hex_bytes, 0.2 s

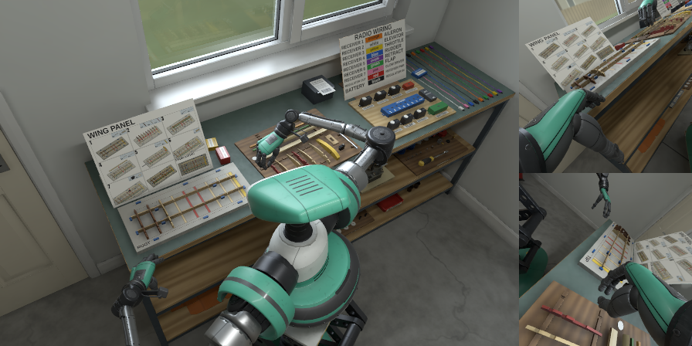R 72 1164 1074, -6 100 -5, -83 -8 -55, 8, tips 15 36 123, 24 58 125, 6 59 124, -10 40 65, -21 39 59. L -285 1233 621, 23 93 28, 11 26 -96, 96, tips 15 12 123, 21 -106 124, 4 -106 125, -13 -107 122, -28 -104 102. Base. Camera 2106, 3 75 66, 100 -4 0

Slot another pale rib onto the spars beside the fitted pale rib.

83B5B580F7ED80B7F9EFF8007B881680382981780081A8177FA800816804800816800800800800800800000800800800800800800800800800800800800800800800800800800
